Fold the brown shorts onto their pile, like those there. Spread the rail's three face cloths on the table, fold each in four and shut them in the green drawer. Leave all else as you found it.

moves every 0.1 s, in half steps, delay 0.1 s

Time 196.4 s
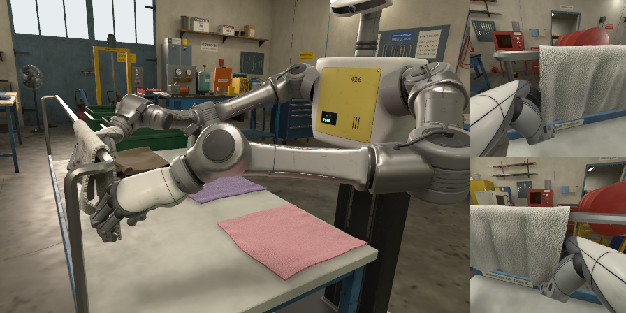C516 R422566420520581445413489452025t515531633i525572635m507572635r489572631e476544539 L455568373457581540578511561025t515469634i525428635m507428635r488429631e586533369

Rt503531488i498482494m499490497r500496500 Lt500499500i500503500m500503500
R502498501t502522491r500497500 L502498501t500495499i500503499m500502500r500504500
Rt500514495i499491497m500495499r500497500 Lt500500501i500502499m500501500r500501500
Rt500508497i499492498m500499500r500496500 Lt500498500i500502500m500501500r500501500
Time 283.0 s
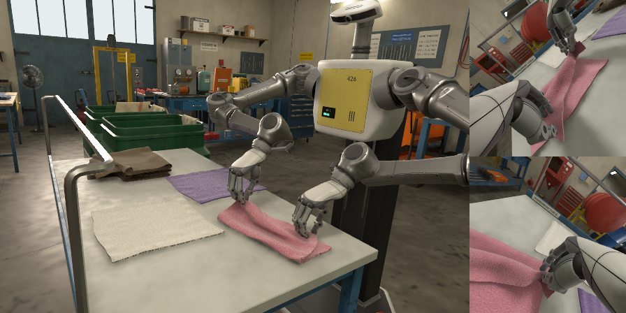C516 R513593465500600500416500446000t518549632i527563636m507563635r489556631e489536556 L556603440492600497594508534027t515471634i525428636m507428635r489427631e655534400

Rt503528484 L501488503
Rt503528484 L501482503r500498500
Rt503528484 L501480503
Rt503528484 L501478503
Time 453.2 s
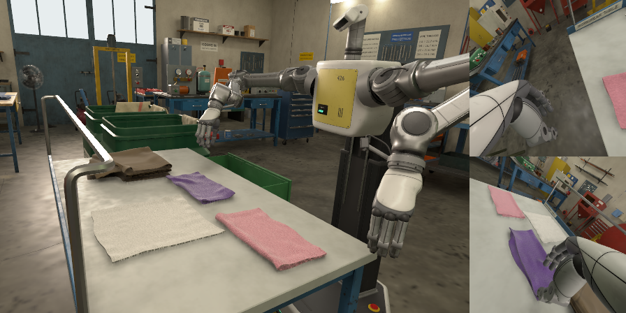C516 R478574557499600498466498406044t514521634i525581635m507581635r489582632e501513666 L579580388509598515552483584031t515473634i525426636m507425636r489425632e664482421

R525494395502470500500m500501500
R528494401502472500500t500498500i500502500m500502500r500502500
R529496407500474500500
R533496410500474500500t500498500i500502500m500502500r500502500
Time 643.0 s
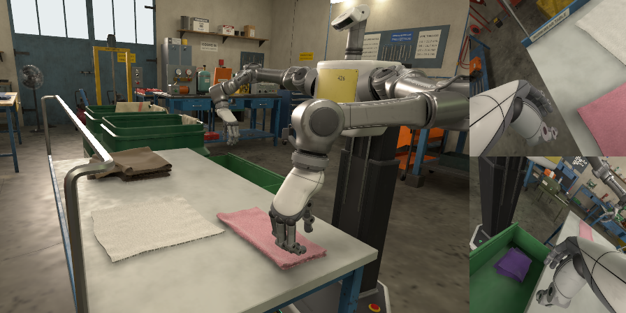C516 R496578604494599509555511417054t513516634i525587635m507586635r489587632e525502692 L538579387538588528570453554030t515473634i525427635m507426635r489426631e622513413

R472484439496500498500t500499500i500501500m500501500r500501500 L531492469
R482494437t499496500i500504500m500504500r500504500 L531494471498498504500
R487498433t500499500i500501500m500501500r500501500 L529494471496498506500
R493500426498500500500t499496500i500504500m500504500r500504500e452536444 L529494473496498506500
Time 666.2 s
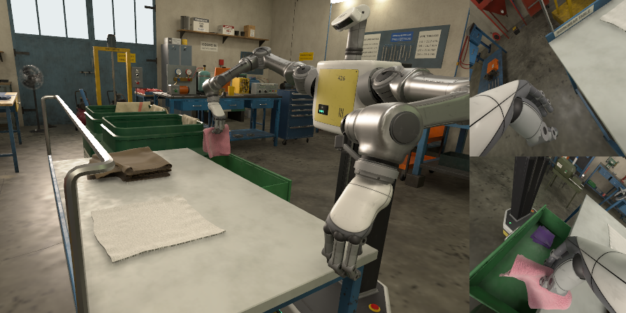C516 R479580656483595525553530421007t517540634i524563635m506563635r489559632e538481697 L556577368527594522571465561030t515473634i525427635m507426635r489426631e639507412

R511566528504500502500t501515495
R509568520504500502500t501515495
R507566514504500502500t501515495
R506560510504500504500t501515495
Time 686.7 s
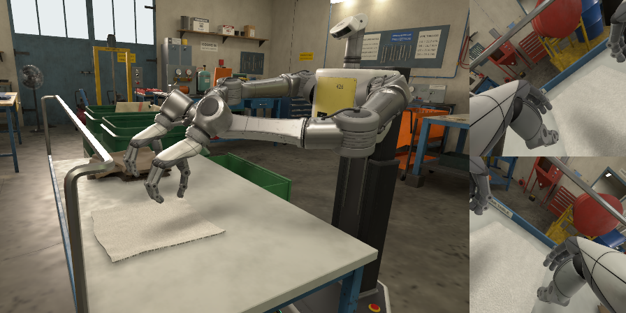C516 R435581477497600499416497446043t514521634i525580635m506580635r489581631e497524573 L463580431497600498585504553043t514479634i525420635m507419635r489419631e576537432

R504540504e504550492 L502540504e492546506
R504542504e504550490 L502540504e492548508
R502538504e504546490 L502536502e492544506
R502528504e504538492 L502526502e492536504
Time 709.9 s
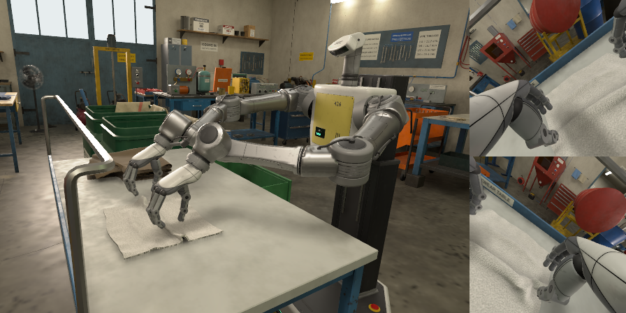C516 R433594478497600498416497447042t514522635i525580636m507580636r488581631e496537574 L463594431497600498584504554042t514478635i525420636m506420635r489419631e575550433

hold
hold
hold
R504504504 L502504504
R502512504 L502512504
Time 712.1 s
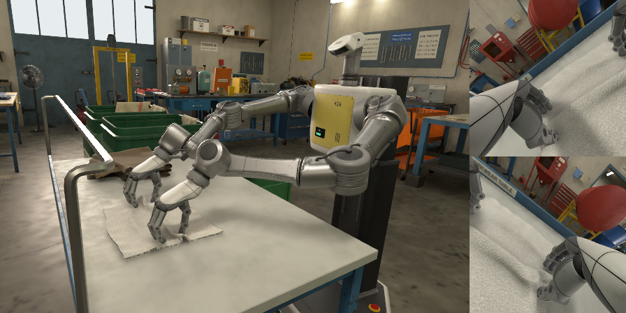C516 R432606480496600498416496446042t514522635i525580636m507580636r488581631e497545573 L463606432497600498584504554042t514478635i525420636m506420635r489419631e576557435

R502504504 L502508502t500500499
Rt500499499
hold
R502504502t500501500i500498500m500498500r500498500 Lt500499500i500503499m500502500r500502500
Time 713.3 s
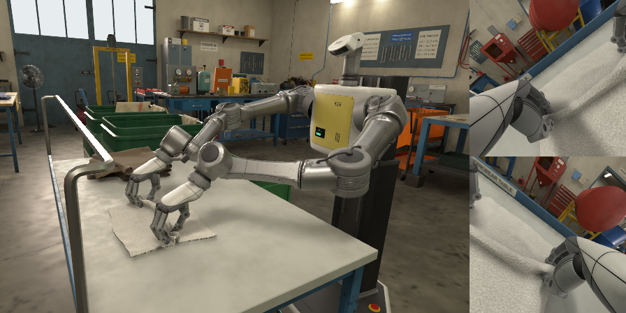C516 R432607480495600497416494446002t519548628i524565633m506567633r488570631e497546575 L464607433495600497584506554005t518454629i524434633m506431632r489430631e577559434

R504502504498500502500t500513494m500494499r500495500 L504506504498500502500t501483493i498515496m500508499r500504500
R504504504498500502500t500515494i499486496m500493499r500496500 L504506504498500502500t501482492i498516495m500508498r500503500
R504504504498500504500t500515494r500496500 L506508504498500502500t501480491i499517494m499509498r500503500
R504506504498500504500t501518492i498484495m500492498 L506508504498500504500t502479490i499518493m499510497r500503500
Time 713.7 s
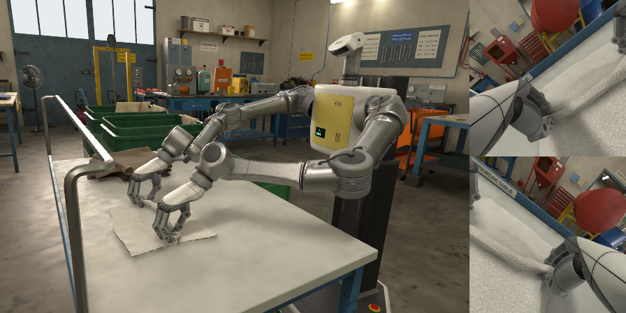C516 R433607480493600495416491446001t518547629i525564634m507565634r488564631e496547577 L464607433493600495584508554004t518454630i524435634m507433634r489435631e578560434

R504506504498500504500t501520491i498483494m499491497r500497500 L506508504498500504500t502478490i498519493
R504506504498500504500t502521490i497482493 L506508504498500504500t502477489m500510497r500502500
R504508504t502523489i497481493m499490497r500498500 L506510504t502477489i497519493r500502500
Rt502523488i497481492r500498500 L506510504t502477488i497520492m500511496r500502500
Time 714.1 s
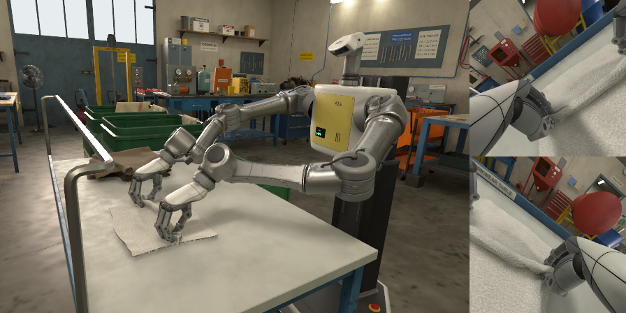C516 R433607480489599494417487446000t518548630i524564635m506564634r488561631e496548579 L465607433489599494583512554003t518454630i524435635m506433635r489437632e580561433

Rt502523488i498480492m500490496 L504508504t502476488i497521492r500502500
R502508504t502524488i498479492m500489496r500498500 Lt502476488m500512496
Rt502524488 Lt502476488m500511496
Rt502524488 Lt502475488m500511496r500501500
Rt502525487i498478491m500489495r500498500 Lt502475487i499522491
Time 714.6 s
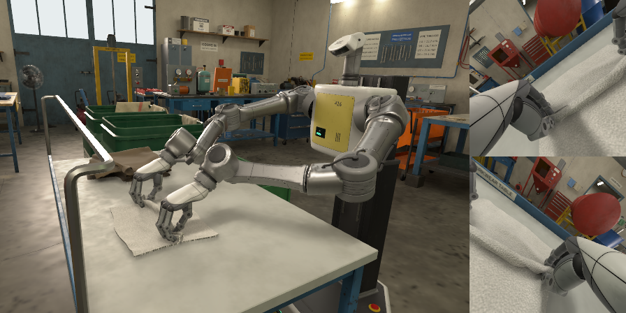C516 R433607480489599493417487446000t518547631i524564635m506563635r488559632e495548579 L465607434489599493583512554003t518454631i523435635m506435635r489439632e580561433

Rt503526487 L502506502t502474487r500501500
Rt503526487m500488495 Lt502474487m499512495r500502500
Rt503526487 Lt503474487
Rt503527487i493482492 Lt503474487
Rt503527486r500499500 Lt503474487
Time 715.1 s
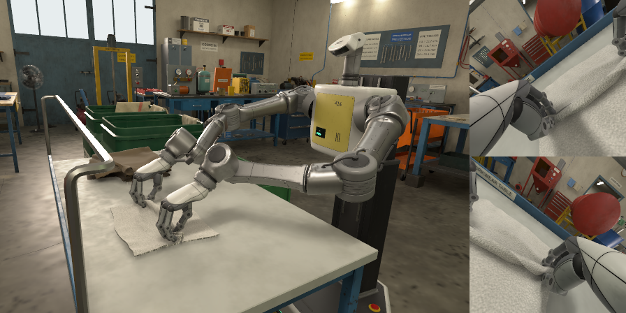C516 R433607480489599493417487446000t518547631i529561635m507563635r488558632e495548579 L465607434490599494583512554002t518454631i528437635m506435635r489441632e580561433

Rt503527486i493481492 Lt503474487
Rt503527486i495479491m499488495 Lt503474487
Rt503527486r500499499 Lt503474487
R502508504t503527486m499488495 Lt503474487
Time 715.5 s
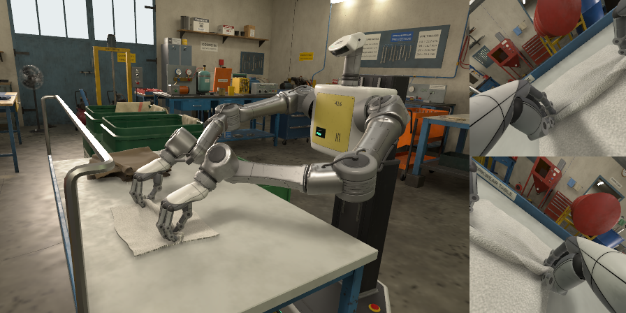C516 R433607480489599493417487446000t518548631i528561635m507562635r488557632e495548579 L465607434490599494583512554002t518454631i528437635m506435635r489441632e580561433

R502504504500498498500t503528486r500499500 L502502502500498498500t503474487m500513495
R502498504502496496500t503528485i490482492r500499500 L502496502t503474487
R502490502502498494500t503528485m499487494 L500488502502498496500t503474487r500501499
R502482502502500494500t503528485r500498500 L500480502t503473487
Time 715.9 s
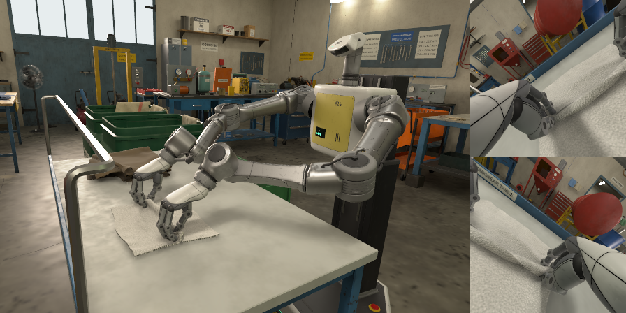C516 R433606480491599494417489445000t518548631i527562636m506562635r488556631e495547579 L465606434491599494583511555002t518454631i529437635m506435635r489441632e579560433

R502474504504500496500t503528485i497477490r500499500 L500472504502500496500t503473486i493521491r500501500
R502468504504500496500t503528485 L502468504502500494500t503473486
R502468504504500494500t503528485 L500468502504500494500t503473486i493522491r500501500
R502472504504500494500t503528485i491480491m501488495 L500470500504500494500t503472486
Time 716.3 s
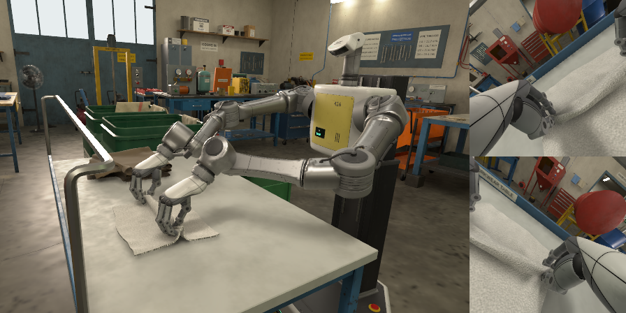C516 R433601481495600496417493445000t518548631i532560635m505561635r489555631e495543578 L465601434494600496583507555002t518454631i527437635m506436635r489442632e578556433

R502472502502500496500t503528485r500499500 L500474500t503472486m500513495
R502474502502500496500t503528485 L500476502502500496500t503472486i496523490r500501500
R500480504502500496500t503528485i492479490 L500478502502500496500t503471485i497524490r500502500
R500484502502500496500t503529485 L500482502502500496500t503471485
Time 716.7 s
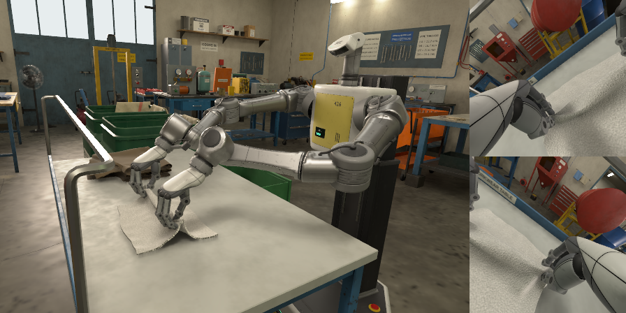C516 R434596480498600498417497444000t518548631i528561636m507561635r489554631e495540577 L465596434497600498583503555002t518455632i519436636m506438635r489443631e576553433

R502490502t503529485i494477490 L502492502t503470484
Rt503529485 L502496502t503469484i504524490
Rt503529484i499475489 Lt504469484
R502498504t503529484i495476489m499488494r500499500 Lt504469484
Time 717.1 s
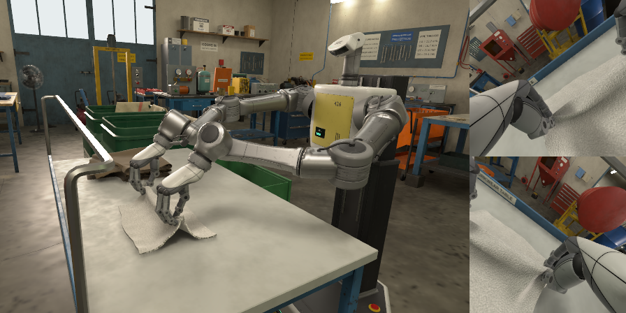C516 R433595480499600499417499444000t518548632i527562636m507560635r489554631e495539576 L465595434499600499583501555002t518455632i517437636m505439635r489444632e576552433

Rt503530484 Lt504469484m500511495
Rt503530484 Lt504469484
Rt503530484 Lt504469484
R500498504t503530484 Lt504469484
Rt503530484 Lt504469484
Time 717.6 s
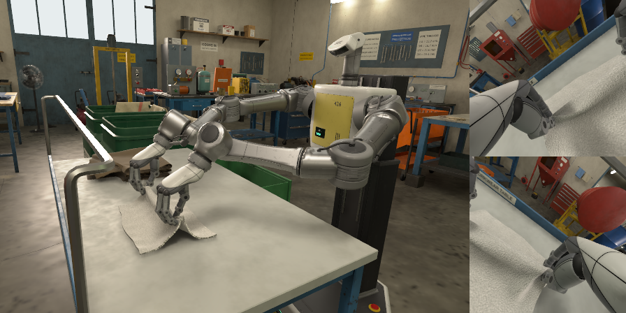C516 R433595481499600499417499444000t518548632i525562636m507560635r489553631e495539576 L465595434499600499583501555002t518456632i518437636m505439635r489444632e576552433

Rt503530484 Lt504469484
Rt503529484 Lt504469484
Rt503529484 Lt504469484
R504500504t503530484 L502500502t504469484
R506506504t503530484 L502504502t504469484
R506512506t503530484 L502510502t504469484
R506514506498502502500t503529484 L502514502t504469484
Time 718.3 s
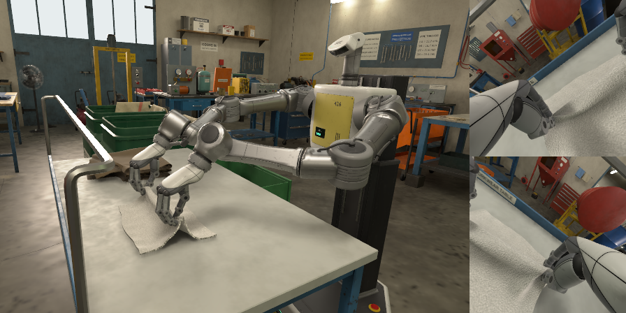C516 R433596481499600499417499444000t518548632i525562636m507560636r489553631e495540576 L465596434499600499583501555002t518455632i518437636m505439635r489444632e576553433

R506516506t503529484i496475489m499487494 L502518502498500502500t504469484
R508520506t503530484 L502520504t504469484
R508520506500500502500t503530484 L502520504t504469484
R508520506t503530484e504510500 L502518502500500502500t504469484
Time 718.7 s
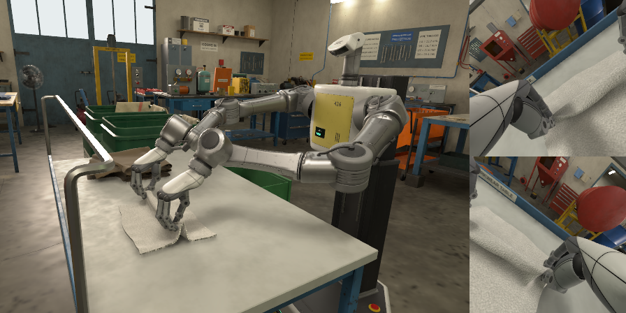C516 R434600481498600499416498445000t518548632i525562636m507560636r489553631e495542577 L465600434498600498583502555002t518455632i518437636m505439635r489444632e576555434

R506516506498500502500t503530484 L502516502t504469484
R506510506t503530484 L502514502t504469484
R504508506t503527486i497477490m499489494 L502508502t504469484
Rt501513494i498486494m499494497r500505500 Lt504469484
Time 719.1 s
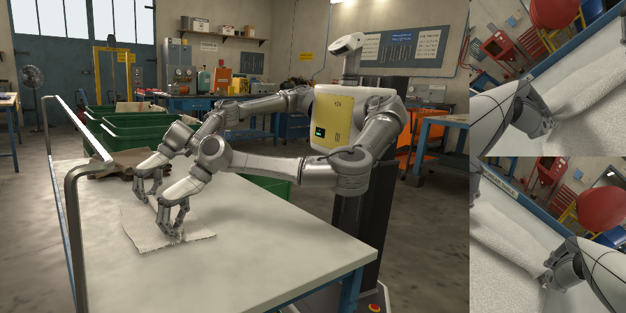C516 R435603482497600498417496445000t518548632i524562637m507560636r489553631e495544579 L465604434497600499583503555002t518455632i518437636m505439635r489444631e577558434

Rt499496501i501497498m500501499r500508500 Lt504469484
Rt498490502i505500499m501504500r500508500 Lt504469484
Rt498489503m501504500r500507500 Lt504469484
Rt498490502i501499499 Lt504469484
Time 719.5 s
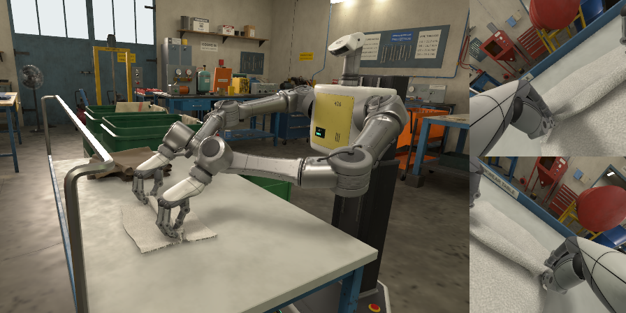C516 R435604482497600498416496445005t517542634i524563636m506562635r488561631e495544579 L465604434497600498583503555002t518455632i518437636m505439635r489444631e577558434

Rt499492501i501501499m500503500r500504500 Lt504469484
Rt499495500i500504500m500504500r500505500 Lt504469484
Rt500498499 Lt504469484
Lt504469484
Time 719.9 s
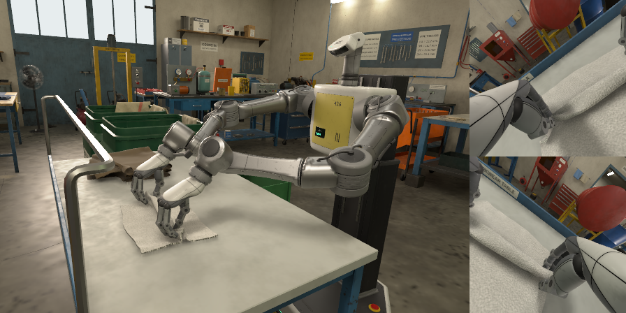C516 R435604482497600498416496445017t516533635i525565635m507566635r488567631e495544579 L465604434497600498583503555002t518455632i518437636m505439635r489444631e577558434

Lt504469484
Rt500501500i500501500 Lt504469484
Rt500497500i500504500m500504500r500503500 Lt504469484
Rt499496500i500505500m500505500r500505500 Lt504469484
Rr500504500 Lt504469484
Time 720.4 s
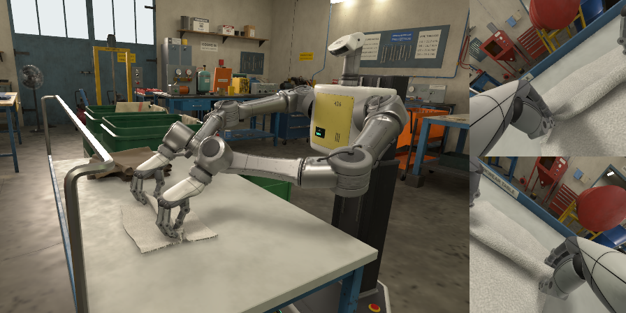C516 R435604482497600498416496445021t516532634i525569635m507569635r488570631e495544579 L465604434497600498583503555002t518455632i518437636m505439635r489444631e577558434

Lt504469484
Rt500498500i500502500m500502500r500502500 Lt504469484
Rt499495500i500505500m500505500r500505500 Lt504469484
Rt499496500m500504500 Lt504469484
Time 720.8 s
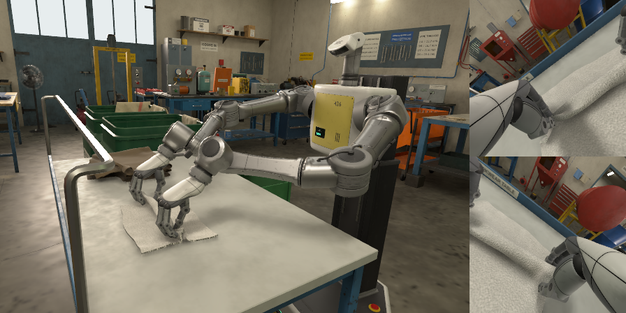C516 R435604482497600498416496445030t515528634i525574635m507574635r488574631e495544579 L465604434497600498583503555002t518455632i518437636m505439635r489444631e577558434

Ri500503500 Lt504469484
Lt504469484
Lt504469484
Rt499497500i500503500m500503500r500502500 Lt504469484
Rt499495500i500505500m500505500r500504500 Lt504469484
Ri500504500 Lt504469484
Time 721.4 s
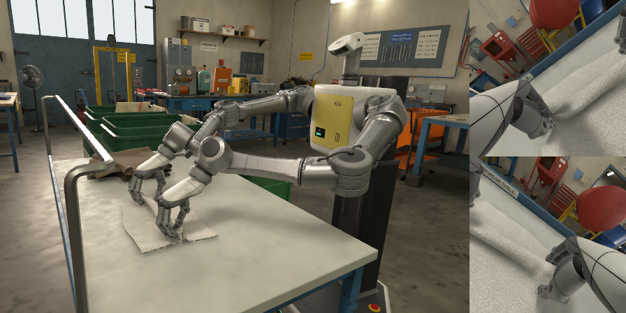C516 R435604482497600498416496445038t514524634i525578635m507578635r488578631e495544579 L465604434497600498583503555002t518455632i518437636m505439635r489444631e577558434

Lt504469484
Lt504469484
Lt504469484
Rt500497500i500503500m500502500r500503500 Lt504469484
Rt499496500i500505500m500504500r500505500 Lt504469484
Ri500504500 Lt504469484
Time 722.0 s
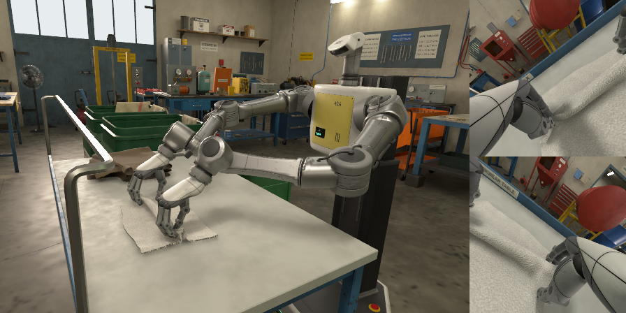C516 R435604482497600498416496445047t513519634i525582635m507582635r488583631e495544579 L465604434497600498583503555002t518455632i518437636m505439635r489444631e577558434

Lt504469484
Rt500499500 Lt504469484
Lt504469484
Rt500497500i500502500m500502500r500502500 Lt504469484
Lt504469484
Lt504469484
Lt504469484
R504494502 Lt504469484
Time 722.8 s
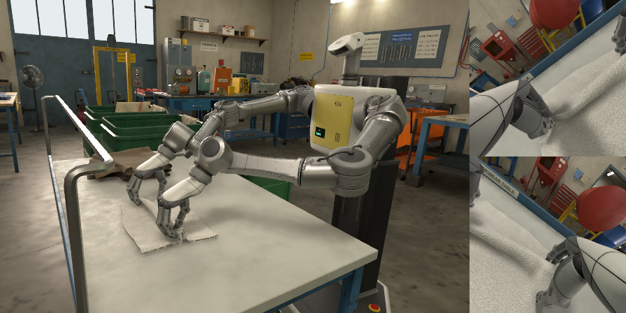C516 R435604482497600498416496445057t513514634i525587635m507587636r488588631e495544579 L465604434497600498583503555002t518455632i518437636m505439635r489444631e577558434

R504488502 Lt504469484
R502482502 Lt504469484
R502478504 Lt504469484
R502474502 Lt504469484
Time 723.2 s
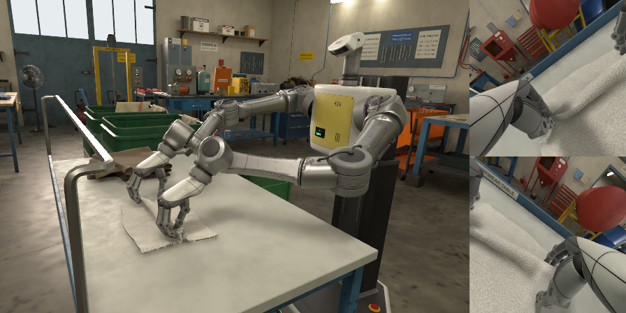C516 R435601482497600498416496445057t513514634i525587635m507587636r488588631e494543579 L465604434497600498583503555002t518455632i518437636m505439635r489444631e577558434

R502472502 Lt504469484
R502474502 Lt504469484
R502480504 Lt504469484
R502488504 Lt504469484
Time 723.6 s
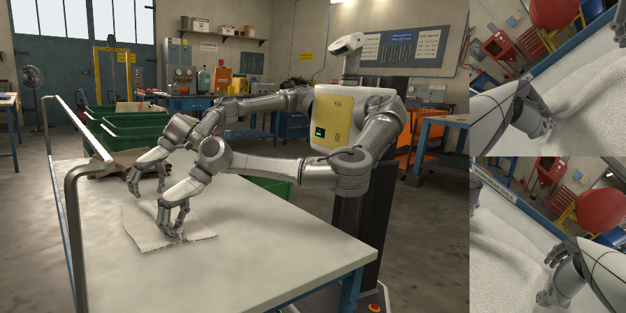C516 R435597482497600498416496445057t513514634i525587635m507587636r488588631e494540580 L465604434497600498583503555002t518455632i518437636m505439635r489444631e577558434

Lt504469484
R502496502 Lt504469484
Lt504469484
Lt504469484
Lt504469484
Lt504469484
Rt500502500i500498500m500498500r500498500 Lt504469484
R500502502500500502500t500504500m500499500r500497500 Lt504469484
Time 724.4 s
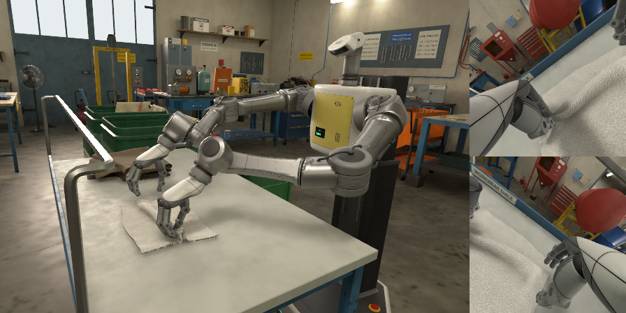C516 R435596482497600498416496445056t513514634i525587635m507587636r488588631e494540580 L465604434497600498583503555002t518455632i518437636m505439635r489444631e577558434

R500506500t501511499i500494499m500497499 Lt504469484
R498510500498500502500t500501500i500499500m500499500 Lt504469484
R498512498498500504500t500499500 Lt504469484
R498516498498500504500 Lt504469484
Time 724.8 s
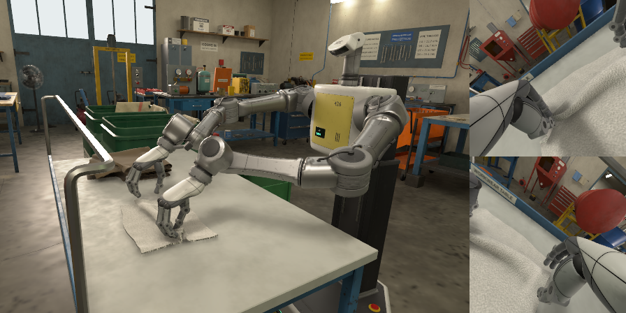C516 R434598481495600497417495445050t513519634i525584635m507585635r488585631e494541579 L465604434497600498583503555002t518455632i518437636m505439635r489444631e577558434

R500518498498500504500 Lt504469484
R500520500496500504500 Lt504469484
R500520502 Lt504469484
R502518504498500502500 Lt504469484
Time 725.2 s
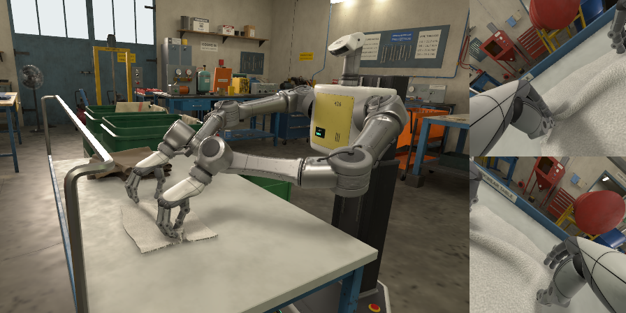C516 R434603480493600496417492445051t513517634i525585635m507585635r488585631e495545579 L465604434497600498583503555002t518455632i518437636m505439635r489444631e577558434

R502514504498500502500 Lt504469484
Lt504469484
Lt504469484
R502498502 Lt504469484
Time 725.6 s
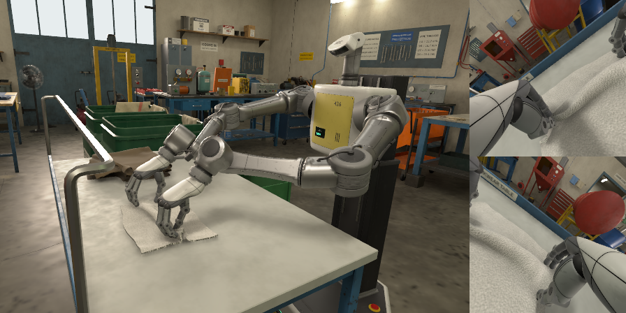C516 R434605480492600495417491445051t513517634i525585635m507585635r488585631e495547579 L465604434497600498583503555002t518455632i518437636m505439635r489444631e577558434

Lt504469484
Lt504469484
R502500502 Lt504469484
Lt504469484
Lt504469484
R504500504 Lt504469484
R502502504 Lt504469484
Lt504469484
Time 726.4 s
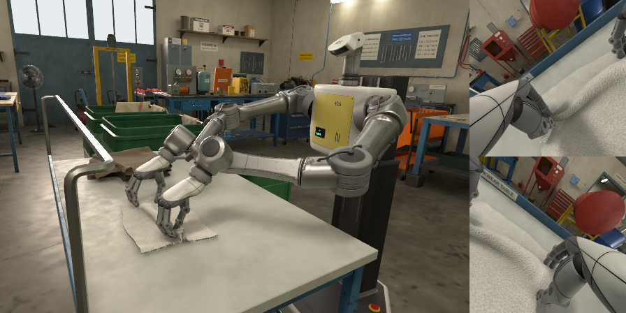C516 R434605480492600495417491445051t513517634i525585635m507585635r488585631e495547579 L465604434497600498583503555002t518455632i518437636m505439635r489444631e577558434

Rt500499500 Lt504469484
R502502502500500502500t500501500i500498500m500498500r500498500 Lt504469484
R504502504t500504500i500497500r500495500 Lt504469484
R506502504498500502500t501514498i499492499m500496499r500494500 Lt504469484
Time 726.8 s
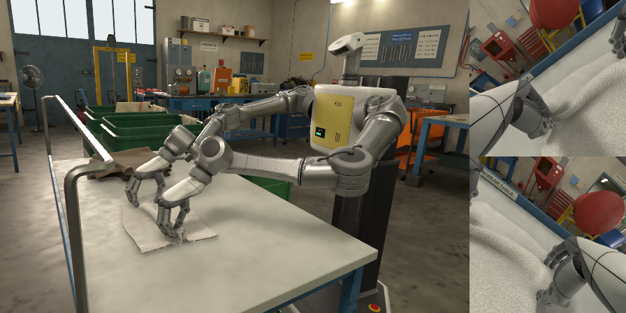C516 R434605480492600495417490445049t513518634i525583635m507584635r488583631e495547579 L465604434497600498583503555002t518455632i518437636m505439635r489444631e577558434

R506502506t502527494i499486497m500492498 Lt504469484
R506502506498500504500t503536489i498480495m499488497r500496500 Lt504469484
R506502506t502529490i499483496m499489498r500495500 Lt504469484
R506502504498500504500t500514496m500491499r500493500 Lt504469484
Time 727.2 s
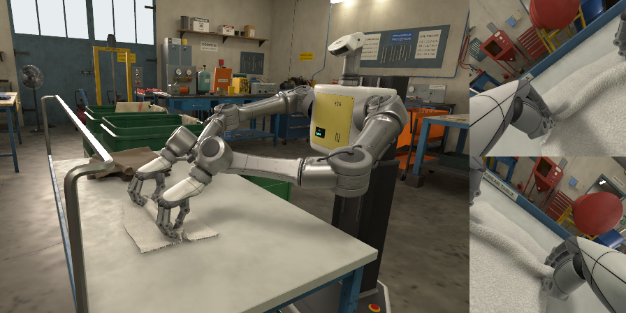C516 R435606481490599494417488445010t518546628i524570633m506574633r488577631e495548581 L465604434497600498583503555002t518455632i518437636m505439635r489444631e577558434

R506502506t499505499i500491499m500494500r500493500 Lt504469484
R508504506498500502500t498502500i500493499r500494500 Lt504469484
R508504504498500502500t498500501i500494499m500496500r500495500 Lt504469484
R506506506498500504500t498500501r500496500 Lt504469484
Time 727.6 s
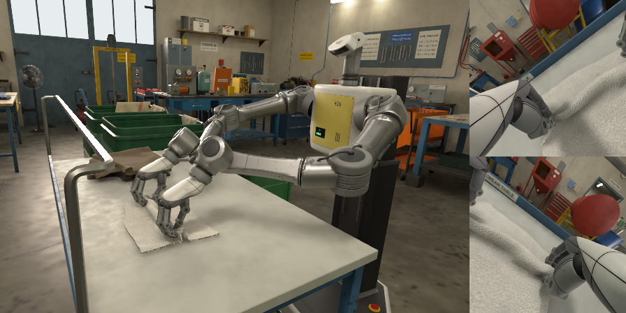C516 R436606481488599492417486446010t518543630i524569634m506571634r488570632e494549583 L465604434497600498583503555002t518455632i518437636m505439635r489444631e577558434

R506506506498500504500t499501501r500497500 Lt504469484
R506506506496500504500t499505499i499492499m500496499r500497500 Lt504469484
R506506506t500514495i499487497m500493498 Lt504469484
R508506506t501518492i498484495m500491497 Lt504469484
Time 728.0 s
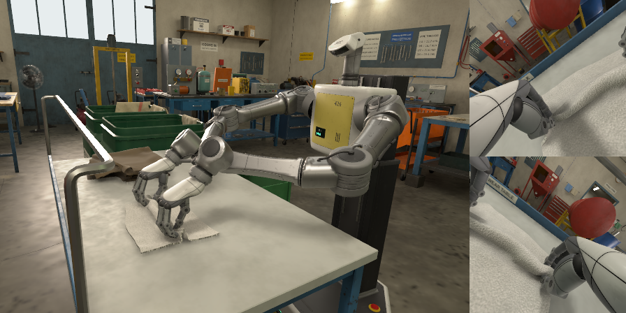C516 R436606482485598490418482446010t518543631i525569635m506570635r488567632e494551585 L465604434497600498583503555002t518455632i518437636m505439635r489444631e577558434

R508508506t502523489i498481493m500490496r500498500 Lt504469484
Rt502523489i498481493m499490497 Lt504469484
R506506506t502523489i498480493r500498500 Lt504469484
R508506506t502523489m499490497r500497499 Lt504469484
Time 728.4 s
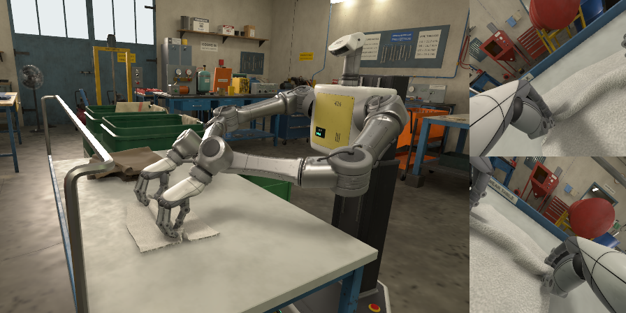C516 R437606482485598490418482446006t518545630i525568635m506568635r488566632e494551587 L465604434497600498583503555002t518455632i518437636m505439635r489444631e577558434

R508508506t502524488i497479492m500489496 Lt504469484
R506508506t502524488r500497499 Lt504469484
Rt502524488m500489496 Lt504469484
Rt502524488i498478492 Lt504469484
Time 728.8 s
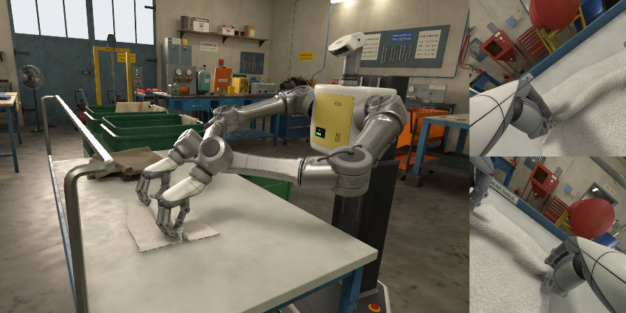C516 R438606483485598490418481446006t518546631i524568635m507567635r488564631e493551587 L465604434497600498583503555002t518455632i518437636m505439635r489444631e577558434

R502506504t502525488m499489496r500498500 Lt504469484
Rt502525488 Lt504469484
Rt502525488m499488496r500497500 Lt504469484
R504506504t502525487 Lt504469484
Rt502526487 Lt504469484
Rt503526487i496478492 Lt504469484
Rt503526487m499488495 Lt504469484
Rt503526487r500497499 Lt504469484
Rt503527487i497477491m500488495 Lt504469484
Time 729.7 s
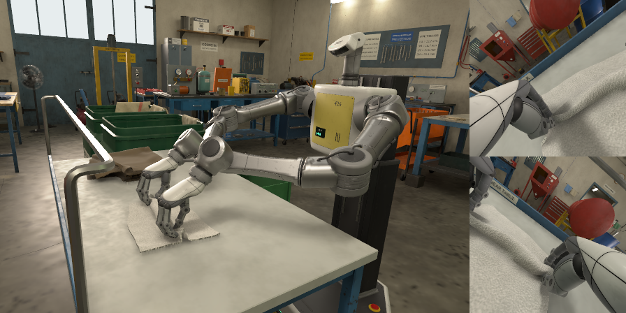C516 R438606483485598490418482446005t518545631i525567636m507566635r488562632e493551588 L465604434497600498583503555002t518455632i518437636m505439635r489444631e577558434

Rt503527487 Lt504469484
R502506502t503527487 Lt504469484
R502504502502500498500t503527486m499487495 L502494502t504469484
R500500502504500496500t503527486i496477491 L502490502t504469484
R498496500504500494500t503527486r501497499 L500486502t504469484e494488500
R498494500504500494500t503528486 L500484502t504469484
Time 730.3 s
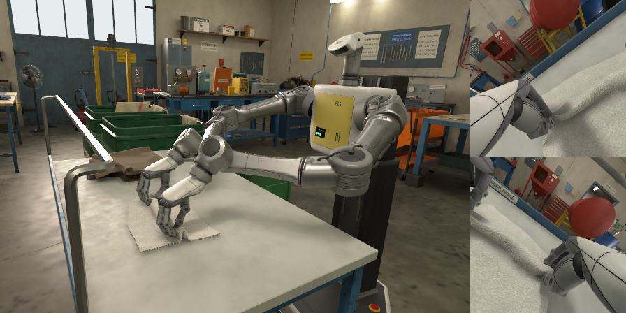C516 R438606483486599491418484446005t518545631i526566636m507566636r488562632e493550586 L465603434497600498583503555002t518455632i518437636m505439635r489444631e577557434

R498488500504500494500t503528486i496477491 L502480500t504469484
R498486500504500494500t503528485m499487494 L502478502t504469484
R496484500504502494500t503529485i497477490 L502478502t504469484
R496482500504502494500t503529485i497476490r500498500 L502478502500502498500t504469484
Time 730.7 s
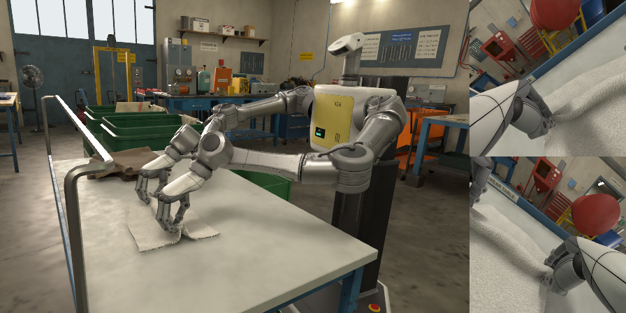C516 R437604483491599494417489446004t518545632i524566636m507565636r489560631e494547584 L465599434497600499583503555002t518455632i518437636m505439635r489444631e577554433

R496480500504500494500t503529485 L502476500t504469484
R496482502504500494500t503529485 L502478502t504469484
R498484502504500494500t503529485 L502480502t504469484
R498486502504502494500t503529485 L502482500t504469484
